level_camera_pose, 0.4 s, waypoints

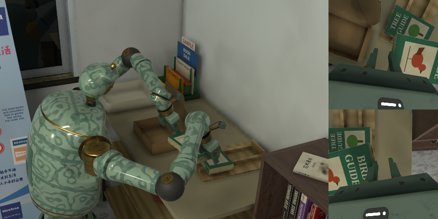R 208 918 1358, 35 91 22, 56 -1 -83, 30. L 67 918 1567, 34 91 24, 55 2 -84, 30. Base. Camera 1877, 1 46 89, 100 -2 0
R552730589535591522556499417030 L517729642534591524555502416030 B500500500

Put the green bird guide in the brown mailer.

R557729578536591522551500414033 L526729630537591519547499412033 B476513536
